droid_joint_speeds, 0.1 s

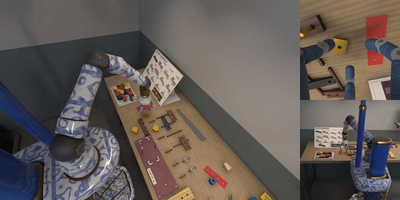R joints -52 52 -29 96 37 41 -38, 485 254 57, 0 1 -100, 74 67 1, 57, tips 0 -36 147, 32 18 147, -32 18 147. Torso joints 589. Base. Camera 222 -316 842, 32 60 -74, 90 -43 4

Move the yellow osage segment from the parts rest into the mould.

[0.67, -0.18, 0.24, 0.29, -0.23, -0.17, -1.07, 0.59, 0.000, 0.000, 0.000, 0.000, 0.000, 0.000, 0.000, 0.000, 0.000, 0.000, 0.000, 0.000, 0.00]
